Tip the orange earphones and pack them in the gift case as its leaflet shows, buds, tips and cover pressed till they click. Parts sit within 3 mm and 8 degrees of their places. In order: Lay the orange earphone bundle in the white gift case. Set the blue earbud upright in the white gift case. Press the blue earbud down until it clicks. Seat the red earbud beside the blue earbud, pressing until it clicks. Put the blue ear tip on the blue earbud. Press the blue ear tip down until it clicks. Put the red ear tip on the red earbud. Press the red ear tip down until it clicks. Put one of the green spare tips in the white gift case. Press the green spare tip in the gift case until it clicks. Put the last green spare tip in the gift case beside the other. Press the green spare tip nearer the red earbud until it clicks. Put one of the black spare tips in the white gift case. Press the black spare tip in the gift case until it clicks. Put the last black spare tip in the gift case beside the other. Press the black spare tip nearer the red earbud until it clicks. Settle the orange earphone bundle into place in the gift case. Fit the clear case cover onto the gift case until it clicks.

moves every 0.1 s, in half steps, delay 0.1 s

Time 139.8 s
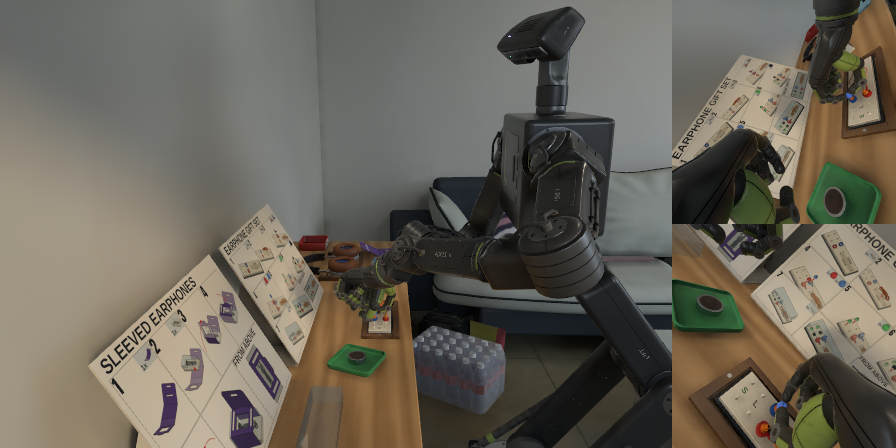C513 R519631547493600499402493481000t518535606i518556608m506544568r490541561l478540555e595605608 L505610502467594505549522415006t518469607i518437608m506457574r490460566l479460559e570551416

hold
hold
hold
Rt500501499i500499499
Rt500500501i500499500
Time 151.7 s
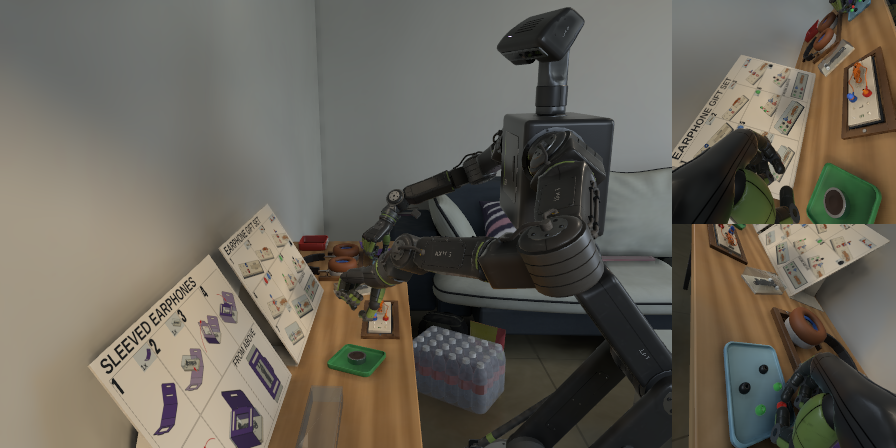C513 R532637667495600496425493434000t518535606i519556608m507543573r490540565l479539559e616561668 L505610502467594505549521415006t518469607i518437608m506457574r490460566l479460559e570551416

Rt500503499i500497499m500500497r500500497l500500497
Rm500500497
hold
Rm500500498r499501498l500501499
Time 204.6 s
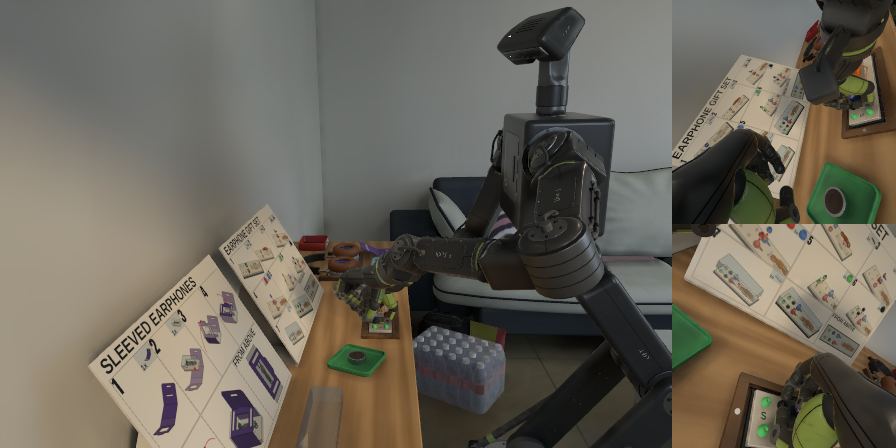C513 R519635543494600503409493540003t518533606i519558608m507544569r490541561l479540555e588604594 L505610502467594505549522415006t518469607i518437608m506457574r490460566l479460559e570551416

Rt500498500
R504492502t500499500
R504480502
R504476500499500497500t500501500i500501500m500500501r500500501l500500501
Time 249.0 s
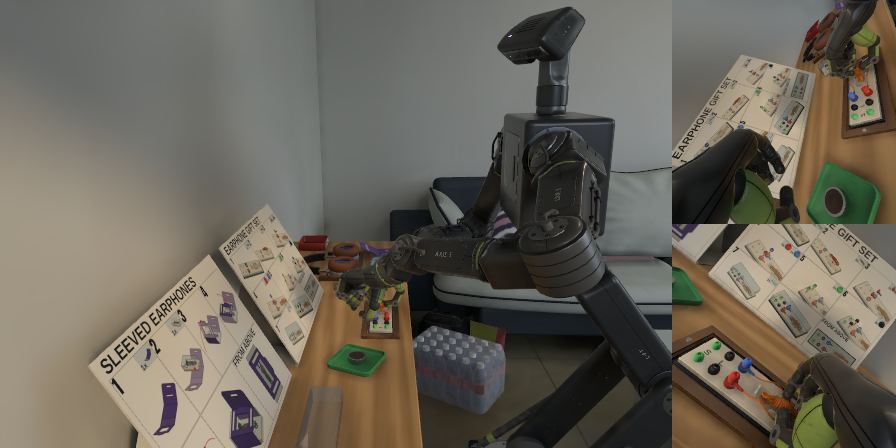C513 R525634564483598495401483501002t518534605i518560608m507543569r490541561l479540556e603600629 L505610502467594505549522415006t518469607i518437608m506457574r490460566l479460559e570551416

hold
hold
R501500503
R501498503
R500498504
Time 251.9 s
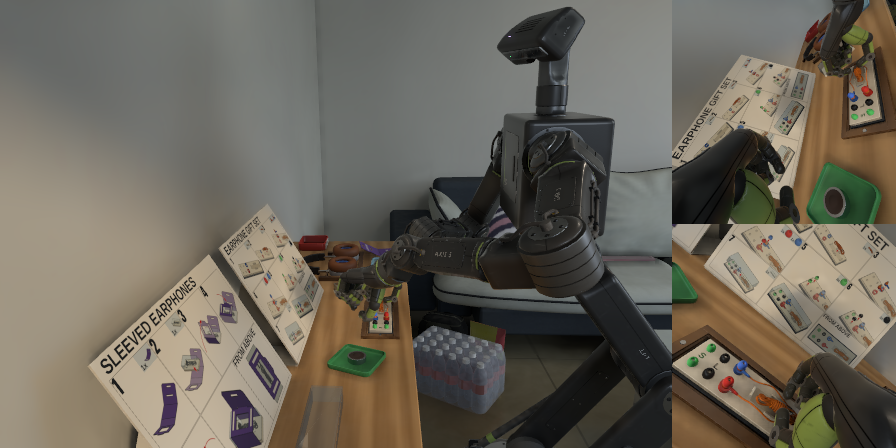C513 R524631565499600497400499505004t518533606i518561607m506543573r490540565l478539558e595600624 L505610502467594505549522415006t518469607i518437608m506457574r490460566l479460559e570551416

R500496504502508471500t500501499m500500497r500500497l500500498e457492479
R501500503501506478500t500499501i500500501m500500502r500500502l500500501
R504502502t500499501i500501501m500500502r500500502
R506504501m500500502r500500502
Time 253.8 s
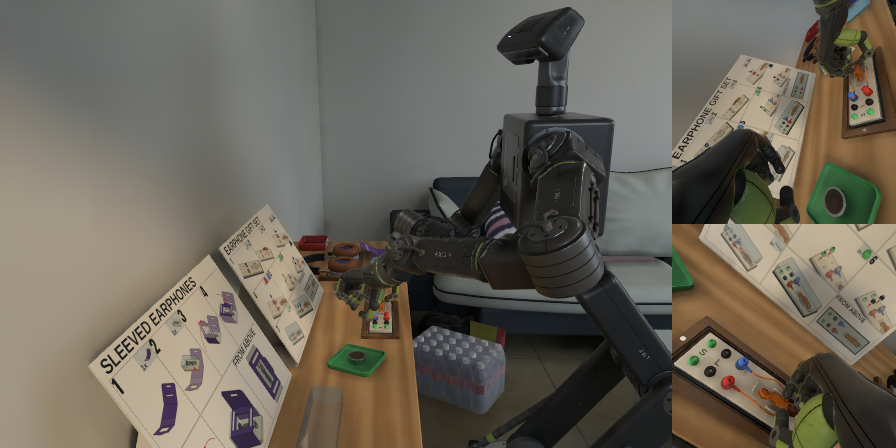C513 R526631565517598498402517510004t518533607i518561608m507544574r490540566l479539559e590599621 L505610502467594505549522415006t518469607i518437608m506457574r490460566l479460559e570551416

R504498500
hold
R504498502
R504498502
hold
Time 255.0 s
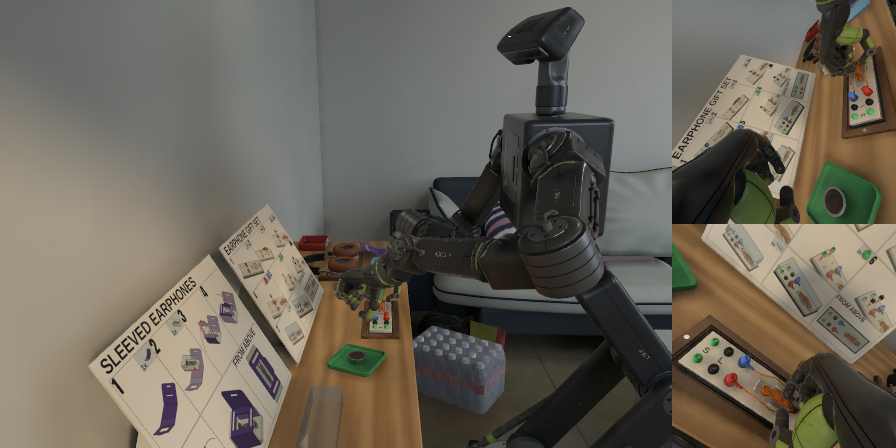C513 R527631565517598498402517510004t518533607i518561608m507544574r490540566l479539559e590600621 L505610502467594505549522415006t518469607i518437608m506457574r490460566l479460559e570551416

hold
R502500501
hold
R502500501
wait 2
R504500502
R504500500
Ri499500500
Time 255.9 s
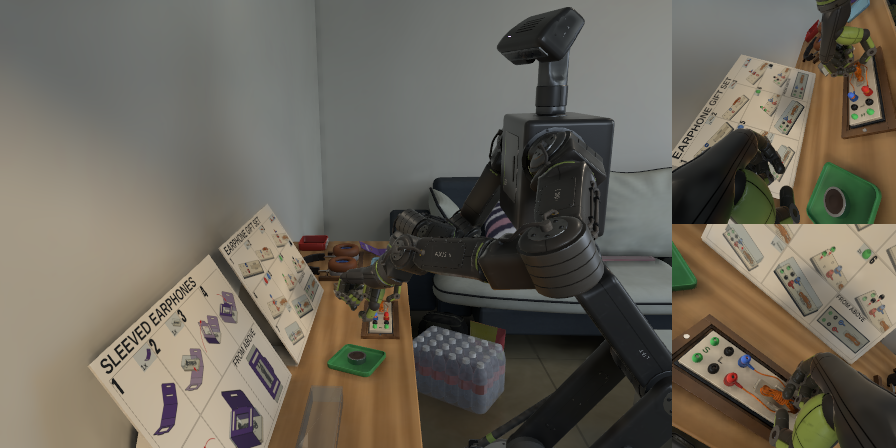C513 R528631565517599498402517510004t518533607i518560608m507544574r490540566l479539559e591600621 L505610502467594505549522415006t518469607i518437608m506457574r490460566l479460559e570551416

R504500500
hold
R504500502
R504500502
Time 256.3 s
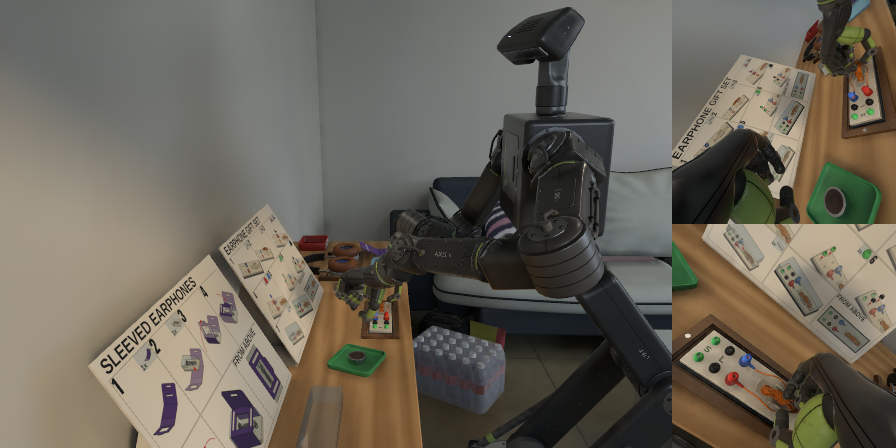C513 R528632565517599498402517510004t518533607i518560607m507544574r490540566l479539559e591600621 L505610502467594505549522415006t518469607i518437608m506457574r490460566l479460559e570551416

Ri499501501
hold
hold
hold
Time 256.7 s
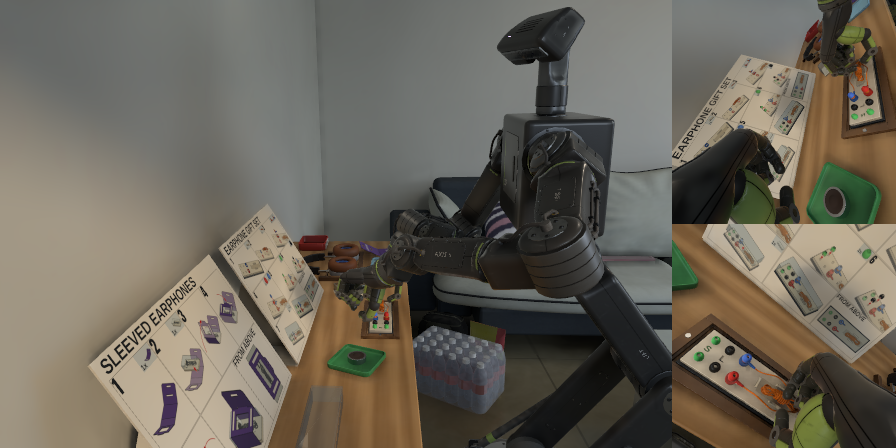C513 R528631565517599498402517510004t518533607i518560607m507544574r490540566l479539559e591600621 L505610502467594505549522415006t518469607i518437608m506457574r490460566l479460559e570551416

R504500502
Ri499501502
hold
hold
R502500501
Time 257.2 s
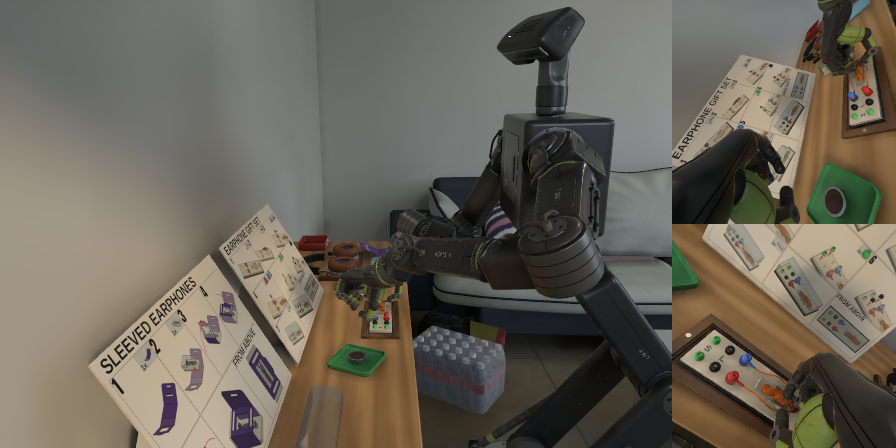C513 R528631565517599498402517510004t518533607i518560608m507544574r490540566l479539559e591600622 L505610502467594505549522415006t518469607i518437608m506457574r490460566l479460559e570551416

hold
hold
hold
hold
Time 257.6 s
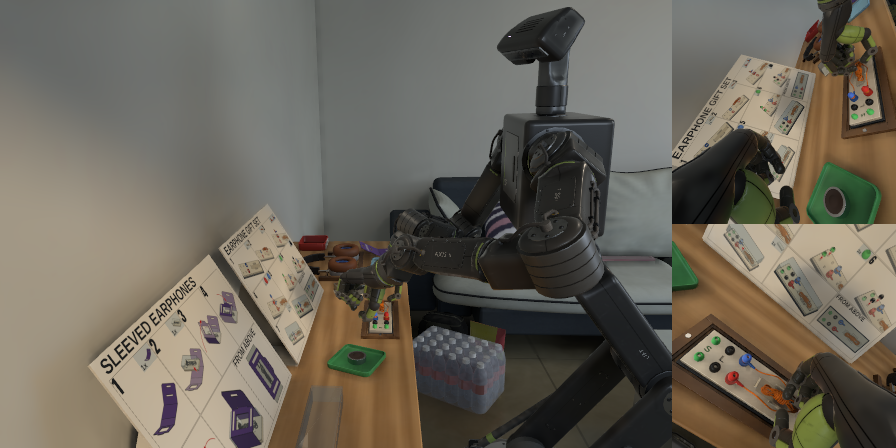C513 R528631565517599498402517510004t518533607i518560608m507544574r490540566l479539559e591600621 L505610502467594505549522415006t518469607i518437608m506457574r490460566l479460559e570551416

R504498502i499502501
hold
hold
hold
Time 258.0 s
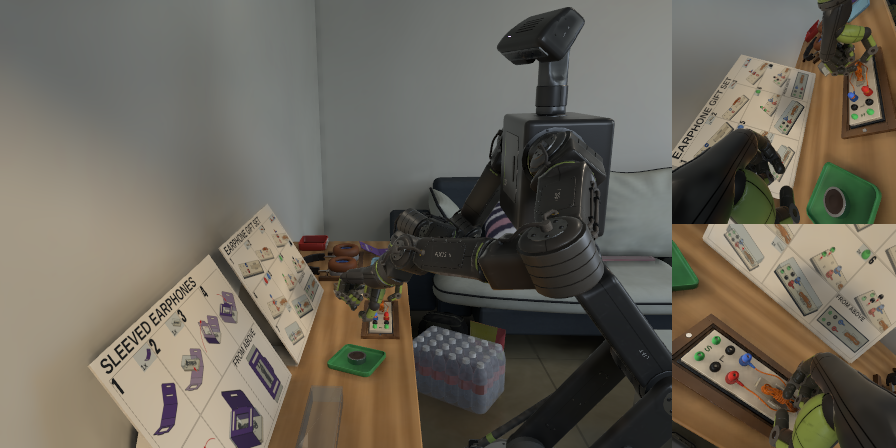C513 R528631565517599498402517510005t518533607i518561608m507544574r490540566l479539559e591600622 L505610502467594505549522415006t518469607i518437608m506457574r490460566l479460559e570551416

hold
R502498501
Ri499500500
Ri500500499
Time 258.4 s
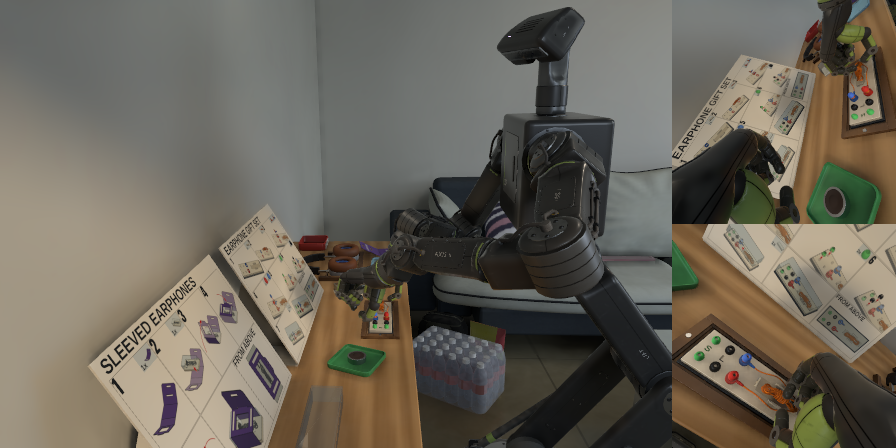C513 R528631565517598498402517510005t518533607i518561609m507544574r490540566l479539559e591600621 L505610502467594505549522415006t518469607i518437608m506457574r490460566l479460559e570551416

hold
hold
Ri500499500
hold
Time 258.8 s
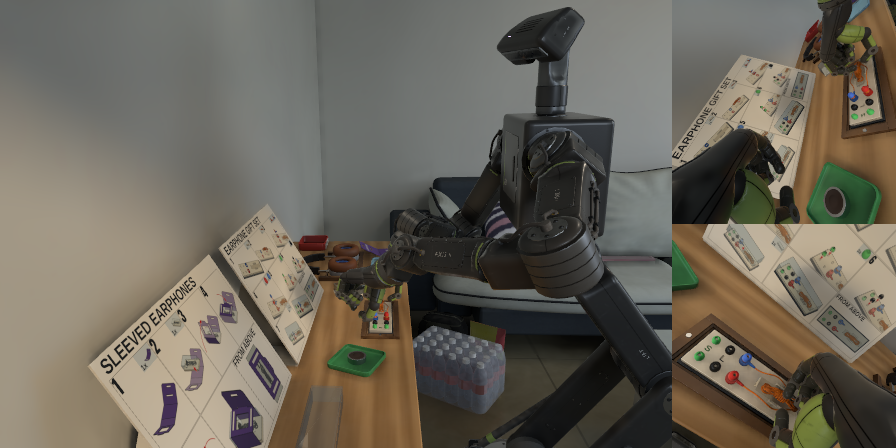C513 R528631565517598498402517510004t518533607i518561608m507544574r490540566l479539559e591600621 L505610502467594505549522415006t518469607i518437608m506457574r490460566l479460559e570551416

R499496502t500497499i500503500
R493496501502500505500
R488496500502502513500t500498500
R488500500501502514500
R495506502501500510500
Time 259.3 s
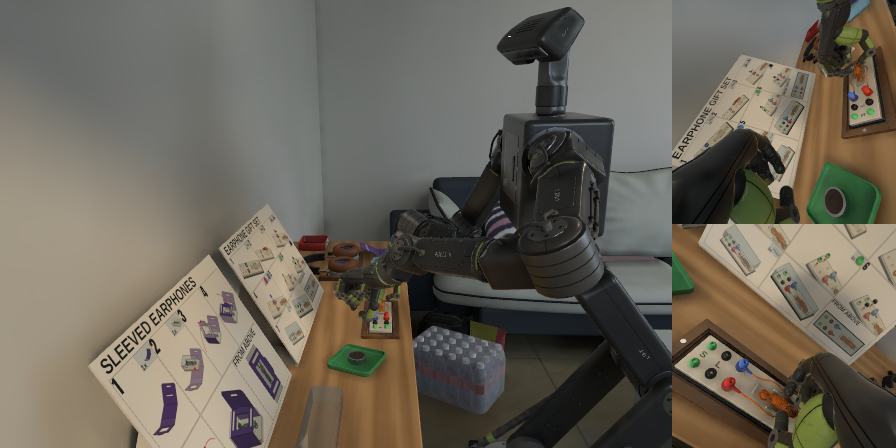C513 R525631565510599499401511511008t518531606i518564608m507544574r490540566l479539559e591600621 L505610502467594505549522415006t518469607i518437608m506457574r490460566l479460559e570551416

R499510502502500505500
R502510501
R502510501499500502500
R502508501
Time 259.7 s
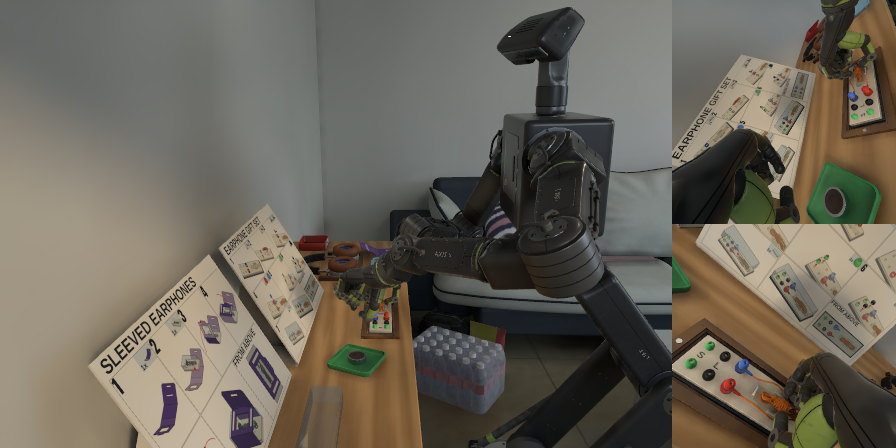C513 R525633565508600500401508511008t518531606i518564608m507544574r490540566l479539559e592600622 L505610502467594505549522415006t518469607i518437608m506457574r490460566l479460559e570551416

R501504503
hold
R502500501
Ri499500501
Rt500505500i500496501
hold
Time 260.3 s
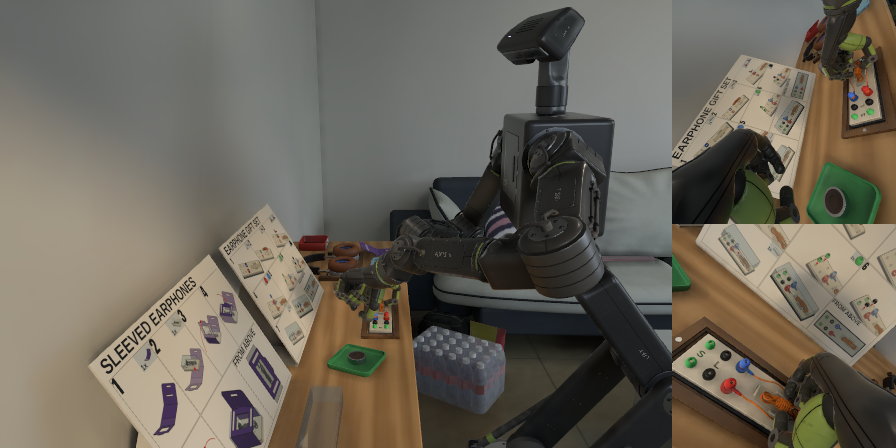C513 R525634565508600499401508511007t518532607i518562607m507544574r490540566l479539559e593600622 L505610502467594505549522415006t518469607i518437608m506457574r490460566l479460559e570551416

Ri500496501
hold
Rt500499499i500499500r500500499
Ri500498499m500500497r500500497l500500498
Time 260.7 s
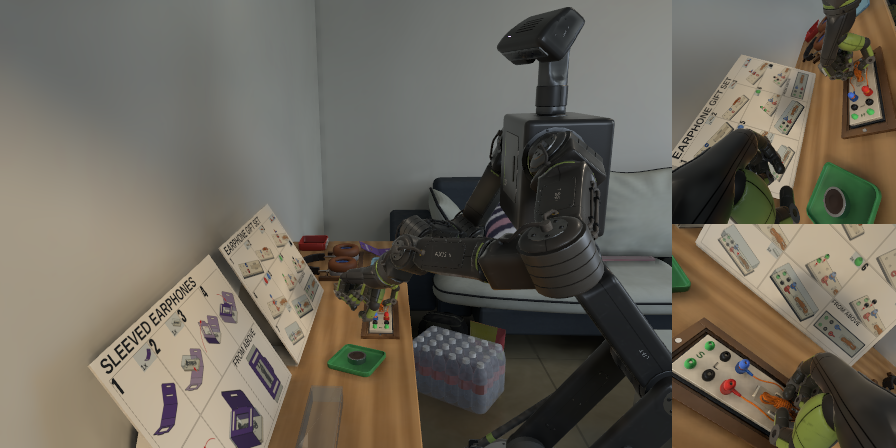C513 R525634565507600499401507511003t518534607i518560608m507544574r490540566l479539559e593600622 L505610502467594505549522415006t518469607i518437608m506457574r490460566l479460559e570551416

Rt500501499i500497499
Rm500500497r500500497l501500497
Rm500500497
Rr500501498l500501498
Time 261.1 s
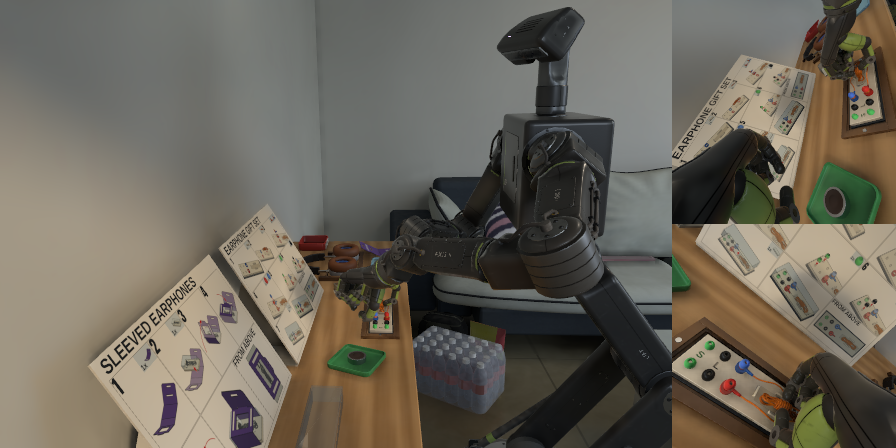C513 R525634565508600499401508511003t518533606i518559607m507544570r490540562l479539556e593600622 L505610502467594505549522415006t518469607i518437608m506457574r490460566l479460559e570551416

hold
hold
R502496501503500504500
R503492499504498509500
R503488499505498512500
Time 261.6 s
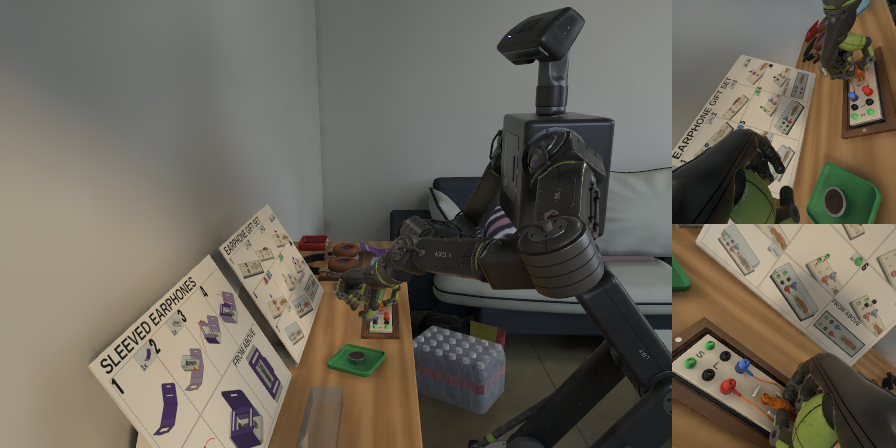C513 R525634565506600501401506511003t518533606i518559608m507544569r490541561l478540555e593601622 L505610502467594505549522415006t518469607i518437608m506457574r490460566l479460559e570551416

R503486499507496513500
R504486500507494516500
R504490500508494518500
R508494502507490516500
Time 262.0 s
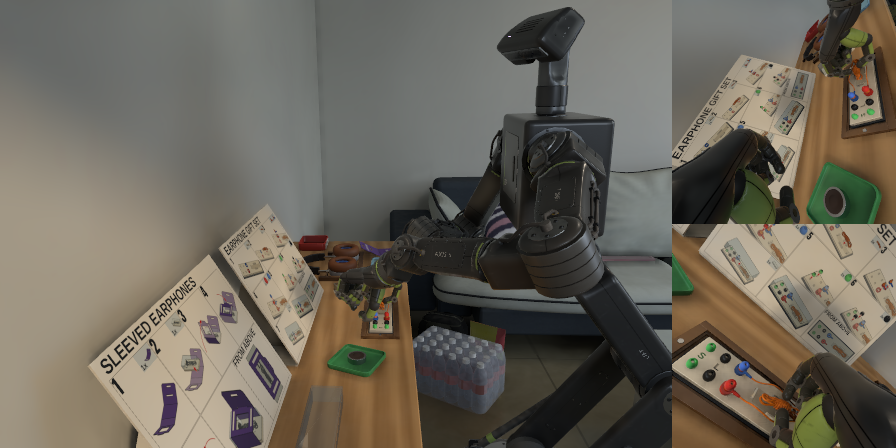C513 R525631565495600506400495508003t518533606i518559608m507544569r490541561l478540555e595601623 L505610502467594505549522415006t518469607i518437608m506457574r490460566l479460559e570551416

R509496500505486512500
R506496501501490507500
Re500494509
hold
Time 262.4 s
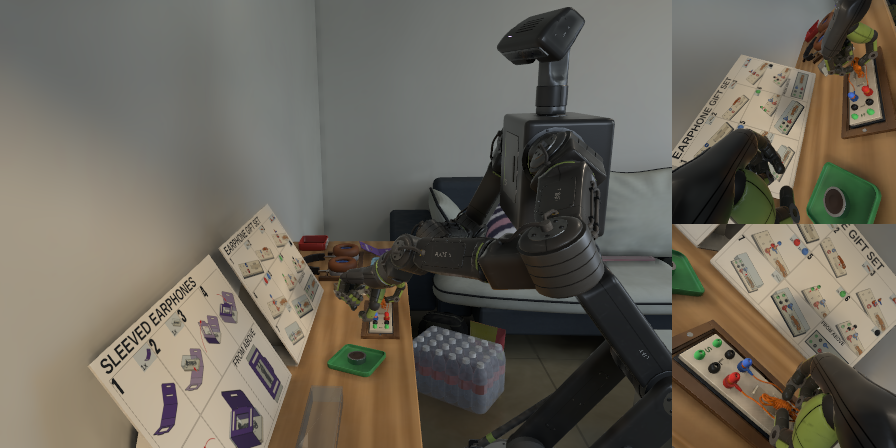C513 R526631565487599508401487500003t518533606i518559608m507544569r490541561l478540555e596600626 L505610502467594505549522415006t518469607i518437608m506457574r490460566l479460559e570551416

hold
R504500502497506501500
R505500503496512500500
R505500503494512499500
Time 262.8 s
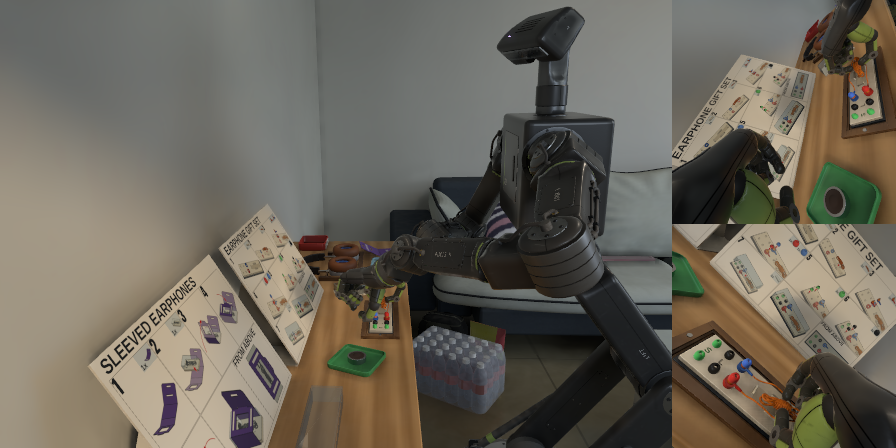C513 R526631565487599507401487503003t518533606i518559608m507544569r490541561l478540555e597600625 L505610502467594505549522415006t518469607i518437608m506457574r490460566l479460559e570551416

R505500503494512499500
R504500502
hold
hold
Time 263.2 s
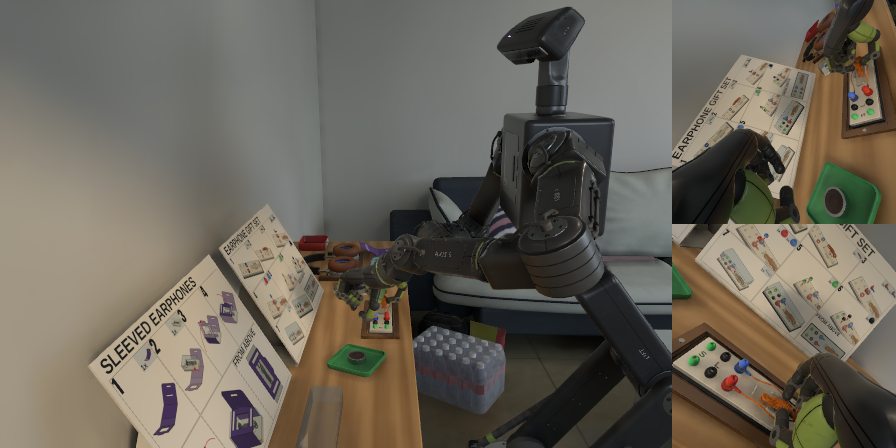C513 R526631565488599504401488510003t518533606i518559608m507544569r490541561l478540555e598601624 L505610502467594505549522415006t518469607i518437608m506457574r490460566l479460559e570551416

hold
R504498500499500497500
R506498501500498496500
R504498500501498494500
R504498502501500494500
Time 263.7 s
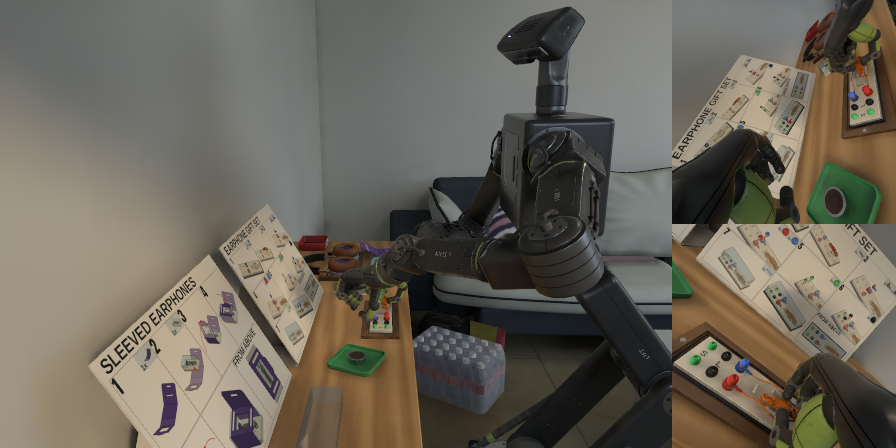C513 R527631565491599505401490509003t518533606i518559608m507544569r490541561l478540555e597601624 L505610502467594505549522415006t518469607i518437608m506457574r490460566l479460559e570551416

R504498502500500496500
R506498501502498496500
R506498501502498496500
hold
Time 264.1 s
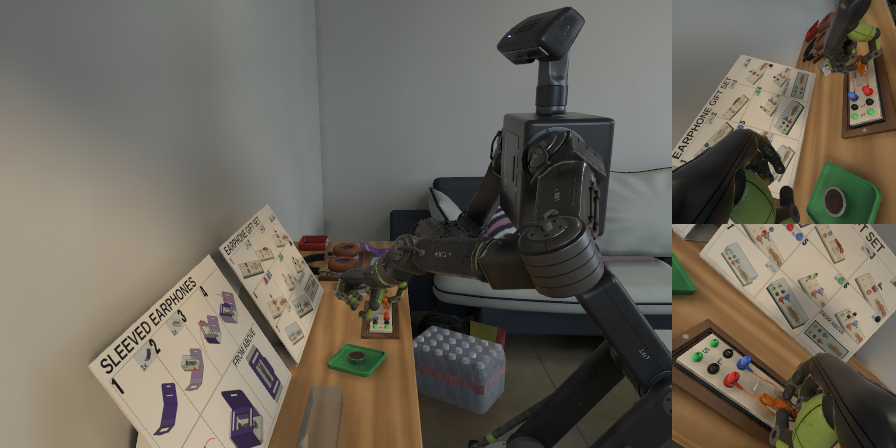C513 R528631565494600506401494509003t518533606i518559608m507544569r490541561l478540555e596601623 L505610502467594505549522415006t518469607i518437608m506457574r490460566l479460559e570551416

hold
hold
R497500501493500508500
R493502501487500516500
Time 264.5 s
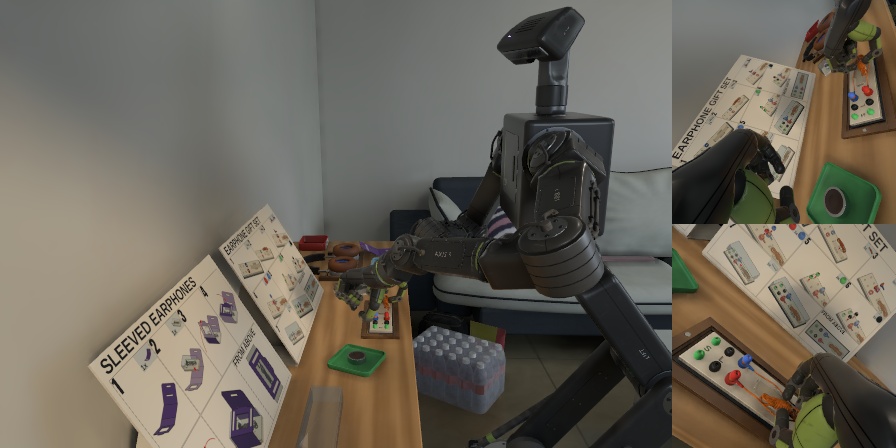C513 R527631565493600504401492509003t518533606i518559608m507544569r490541561l478540555e597601624 L505610502467594505549522415006t518469607i518437608m506457574r490460566l479460559e570551416

R493502501484500516500
R495502502482500515500
R495504502485500515500
R496506503486500513500
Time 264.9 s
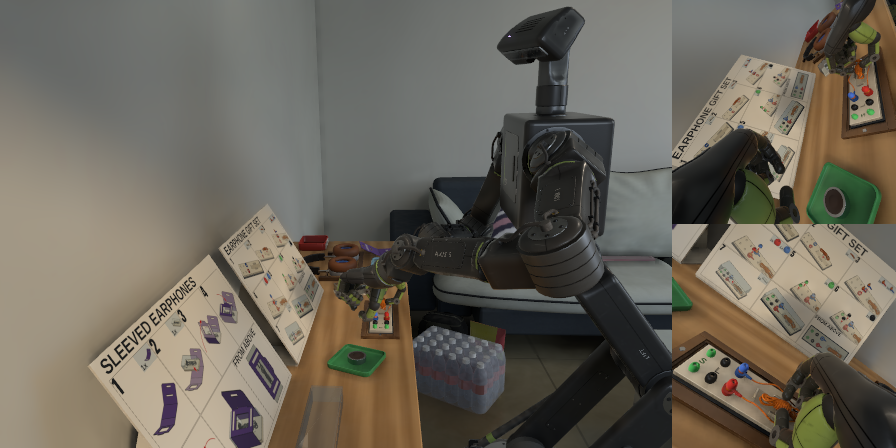C513 R525632564481598493402482510003t518533606i518559608m507544569r490541561l478540555e603601628 L505610502467594505548522415006t518469607i518437608m506457574r490460566l479460559e570551416

R500506500492500510500
R502504501
Re498498504
hold
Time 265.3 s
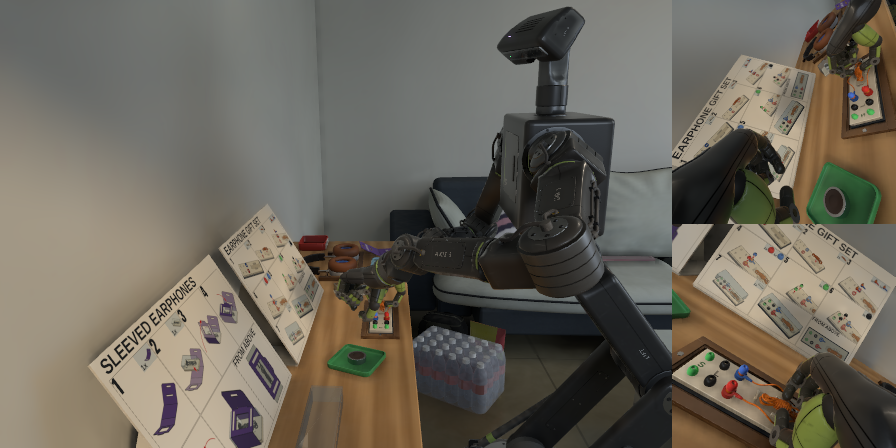C513 R524633564477597489403478511003t517533606i518559608m507544569r490541561l478540555e605601629 L505610502467594505549522415006t518469607i518437608m506457574r490460566l479460559e570551416

hold
hold
R501502503
hold
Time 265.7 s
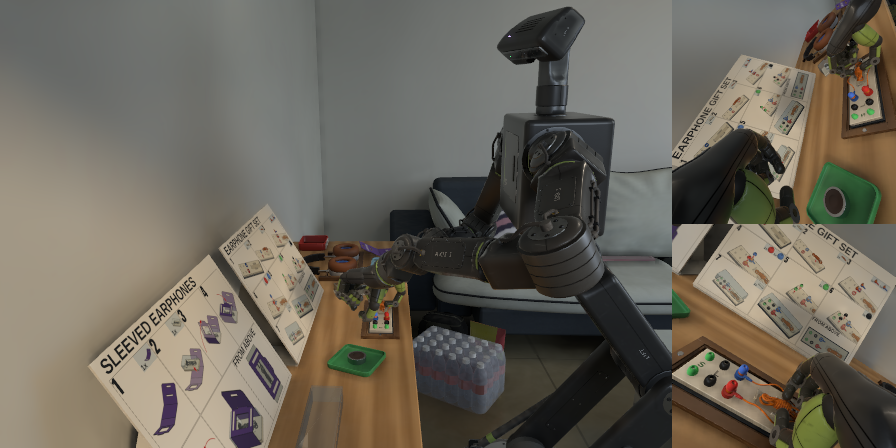C513 R524633564477597489403478511003t518534606i518559608m507544569r490541561l478540555e605601629 L505610502467594505549522415006t518469607i518437608m506457574r490460566l479460559e570551416

hold
hold
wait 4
Rt500500499i500500499m500500502r500500502l500500501
Rt500498501i500503500l501499503
